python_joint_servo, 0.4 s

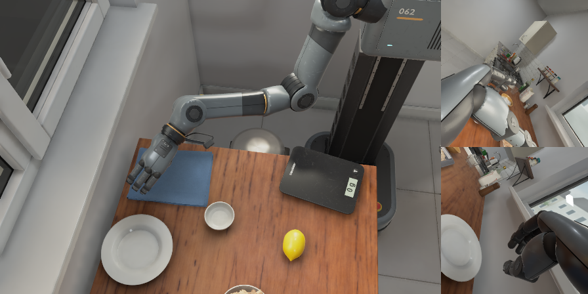R joints 20 9 67 90 -151 49 109, 539 -658 176, 35 -53 -77, 88 -11 47, 22, tips 17 28 124, 25 66 124, 6 66 125, -14 66 121. L joints 27 36 -9 121 -133 47 -89, 561 5 438, 27 -95 -13, -96 -28 -2, 96, tips 17 13 122, 29 -106 124, 6 -107 125, -18 -107 121. Torso joints 751. Camera 987 -324 1167, -50 -14 -85, -17 98 -6
right.servo_j([0.351, 0.162, 1.165, 1.569, -2.633, 0.849, 1.901])
right.gripper.move(0.022)
right.move_thumb(0.017, 0.028, 0.124)
right.move_index(0.025, 0.066, 0.124)
right.move_middle(0.006, 0.066, 0.125)
right.move_ring(-0.014, 0.066, 0.121)
left.servo_j([0.479, 0.636, -0.164, 2.109, -2.329, 0.817, -1.547])
left.gripper.move(0.096)
left.move_thumb(0.017, 0.013, 0.122)
left.move_index(0.029, -0.106, 0.124)
left.move_middle(0.006, -0.107, 0.125)
left.move_ring(-0.018, -0.107, 0.121)
torso.move(0.751)

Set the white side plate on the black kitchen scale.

right.servo_j([0.252, 0.176, 1.029, 1.367, -2.502, 0.618, 2.295])
right.gripper.move(0.021)
right.move_thumb(0.016, 0.028, 0.123)
right.move_middle(0.006, 0.066, 0.124)
right.move_ring(-0.015, 0.066, 0.121)
left.servo_j([0.477, 0.635, -0.165, 2.110, -2.332, 0.815, -1.547])
torso.move(0.752)
